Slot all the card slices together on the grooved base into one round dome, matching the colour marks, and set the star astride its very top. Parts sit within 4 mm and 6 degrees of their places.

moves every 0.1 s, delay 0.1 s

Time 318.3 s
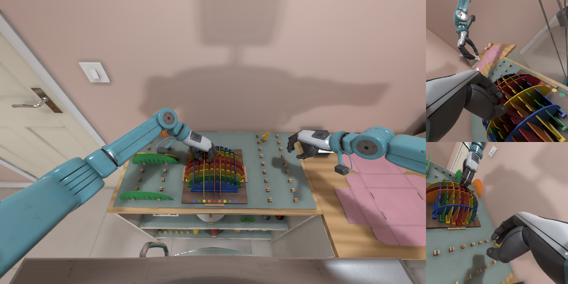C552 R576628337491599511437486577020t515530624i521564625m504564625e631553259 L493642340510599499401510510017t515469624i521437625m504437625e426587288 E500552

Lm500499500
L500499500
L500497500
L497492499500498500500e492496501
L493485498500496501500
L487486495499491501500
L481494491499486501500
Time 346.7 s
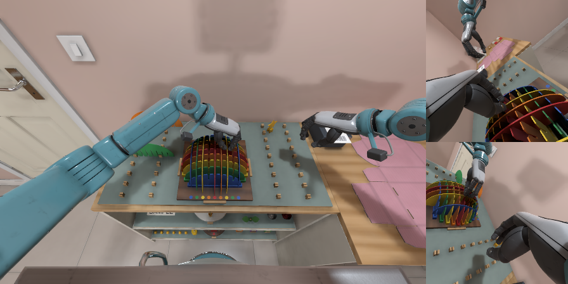C552 R576603331491599511437486577020t515530624i521564625m504564625e635544249 L514616335510599497401510496005t515465625i521446626m504444626e432582292 E500552

Lt500504500i500492500
hold
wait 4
L500499500
L500497500
L496492501500498500500
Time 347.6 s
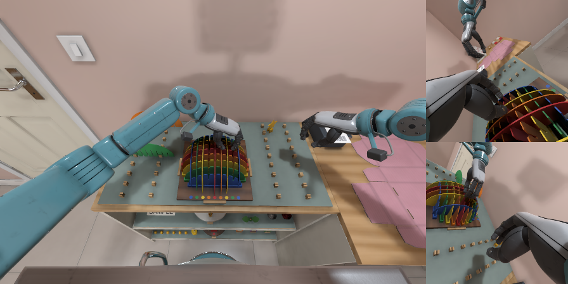C552 R576603331491599511437486577020t515530624i521564625m504564625e635544249 L514616335510599497401510496018t515470625i521437626m504437626e432582292 E500552

L490485502500496500500
L482486503500491500500
L473495505500486501500
L467503505499482501500
L466505506499481501500
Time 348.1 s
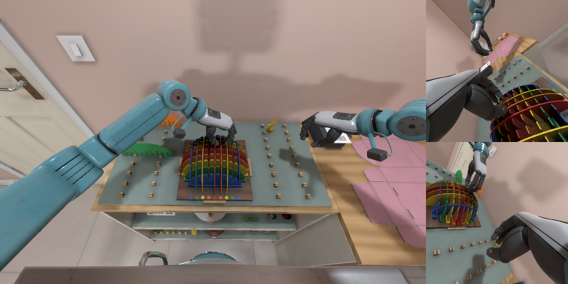C552 R576603331491599511437486577020t515530624i521564625m504564625e635544249 L507611337510600499402510483018t515470625i521437626m504437626e425581291 E500552

L466506506499481501500
L466506506499482501500
L466506506499482502500
L466506506499481502500
L466506506499481501500
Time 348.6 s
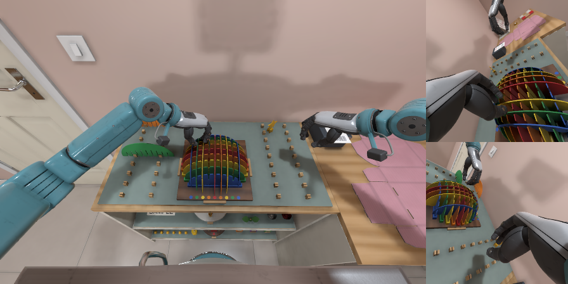C552 R576603331491599511437486577020t515530624i521564625m504564625e635544249 L489614340508600500413507451018t515470625i521437626m504437626e411584283 E500552

L466506506500481501500
L466506506500481502500
L467506506499482502500
L466506506499482501500
L466506506499481501500
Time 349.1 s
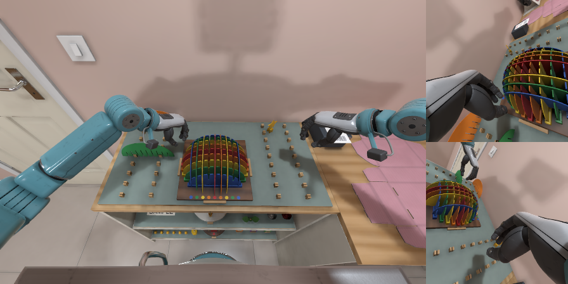C552 R576603331491599511438486577020t515530624i521564625m504564625e635544249 L470617343505600501436504424018t515470625i521437626m504437626e401585275 E500552

L466506506499481502500
L467506506499481502500
L466506506500481502500
L466506506500482501500
L466506506499482501500
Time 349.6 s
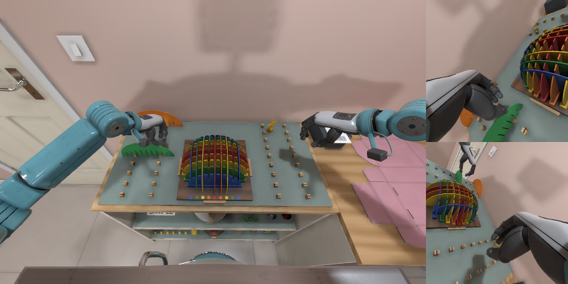C552 R576603331491599511438486577020t515530624i521564625m504564625e635544249 L452621346503600501466502406018t515470625i521437626m504437626e396585268 E500552

L466506506499481502500
L470505506500483502500
L476504505500487501500
L485503503499492501500
L494501501500496501500
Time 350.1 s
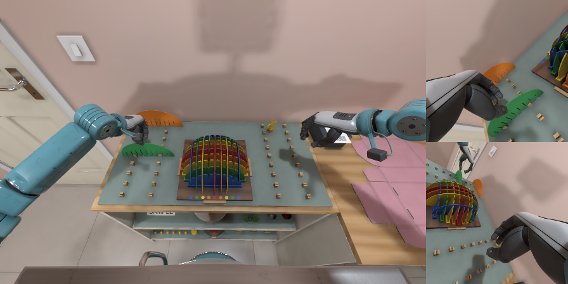C552 R576603331491599511438486577020t515530624i521564625m504564625e635544249 L436623349501600501496501400018t515470625i521437626m504437626e393586265 E500552

L499500500
L500500500500500500500
hold
hold
L501507500t500494500i500506500m500506500
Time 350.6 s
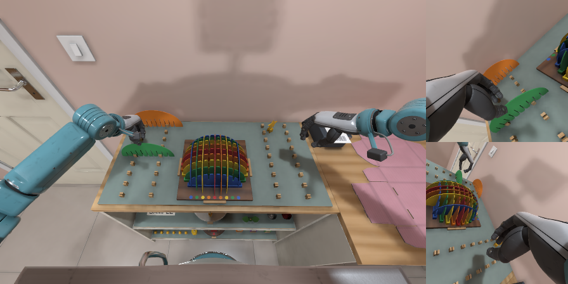C552 R576603331491599511438486577020t515530624i521564625m504564625e635544249 L434624350500600501499501400018t515470625i521437626m504437626e393586265 E500552

L501514500
L501517500t500494500i500507500m500506500
L500515500499501500500t500494500i500507500m500506500
L500509500t500495500i500507500m500506500
Lt500495499i500506499m500506499
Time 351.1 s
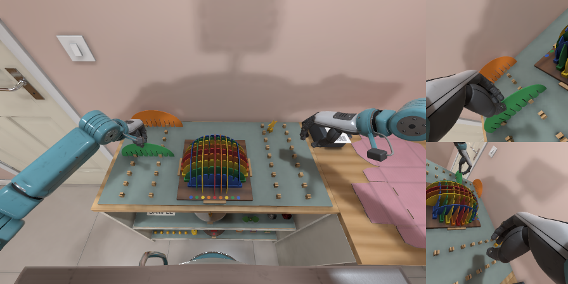C552 R576603331491599511437486577020t515530624i521564625m504564625e635544249 L434630350500600500499500400005t515464625i521444626m504444626e394587264 E500552

Lt500496500m500502499
Lt500495498i500504498
Lt501491497i499506498m501502499
Lt501489495i499508497m501504498
hold
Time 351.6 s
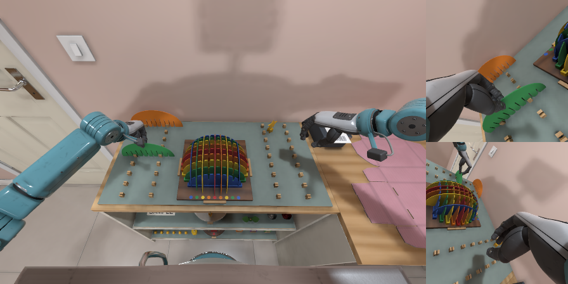C552 R576603331491599511437486577020t515530624i521564625m504564625e635544249 L434631350500600500498500400000t515461625i521448626m504447626e394588264 E500552

Lt501489496i499509497
L500498500
L500490500
L500481500e495492504
L500477500500499500500e494490505
